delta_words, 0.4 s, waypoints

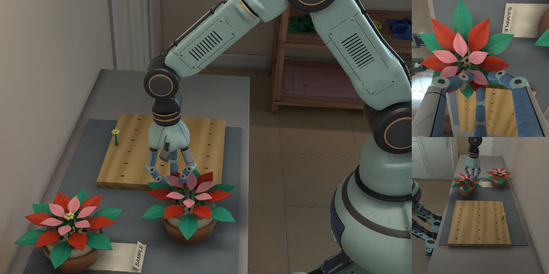R -57 823 986, 7 100 -5, -85 9 52, 31, tips 0 -23 147, 20 12 147, -20 12 146. Base. Camera 976, 1 59 81, 100 -2 0

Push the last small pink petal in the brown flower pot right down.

R left 3 down 1 away 2 tipnear 1 tipright 1 close 1t500500500i500500500m500500500 B500500500
